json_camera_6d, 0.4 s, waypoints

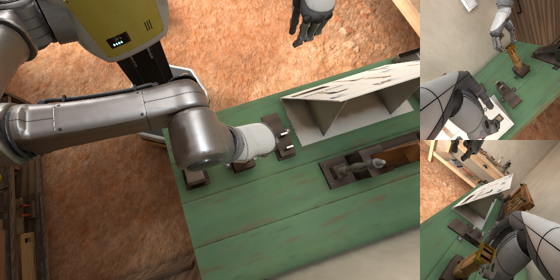R 97 18 502, 8 30 95, 95 -30 1, 36, tips 14 24 134, 26 76 135, 7 76 135, -12 47 60. L 217 -266 523, 4 27 96, -15 -95 27, 11, tips 15 -31 134, 17 -70 135, 7 -47 81, -11 -43 72. Base. Camera 692, -4 -27 -96
{"right": {"position": [0.097, 0.018, 0.502], "rotation": [-0.286, -0.906, 0.311, 0.955, -0.297, 0.014], "gripper": 0.036, "thumb": [0.014, 0.024, 0.134], "index": [0.026, 0.076, 0.135], "middle": [0.007, 0.076, 0.135], "ring": [-0.012, 0.047, 0.060]}, "left": {"position": [0.217, -0.266, 0.523], "rotation": [-0.988, 0.153, -0.004, -0.149, -0.952, 0.269], "gripper": 0.011, "thumb": [0.015, -0.031, 0.134], "index": [0.017, -0.070, 0.135], "middle": [0.007, -0.047, 0.081], "ring": [-0.011, -0.043, 0.072]}, "base": [0.000, 0.000, 0.000]}

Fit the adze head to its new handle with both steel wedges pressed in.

{"right": {"position": [0.099, 0.028, 0.536], "rotation": [-0.286, -0.906, 0.311, 0.955, -0.297, 0.014], "gripper": 0.021, "thumb": [0.016, 0.044, 0.129], "index": [0.024, 0.067, 0.133], "middle": [0.007, 0.066, 0.132], "ring": [-0.011, 0.046, 0.060]}, "left": {"position": [0.217, -0.266, 0.523], "rotation": [-0.988, 0.153, -0.004, -0.149, -0.952, 0.269], "gripper": 0.011, "thumb": [0.015, -0.031, 0.134], "index": [0.017, -0.070, 0.135], "middle": [0.007, -0.047, 0.081], "ring": [-0.011, -0.043, 0.071]}, "base": [0.000, 0.000, 0.000]}
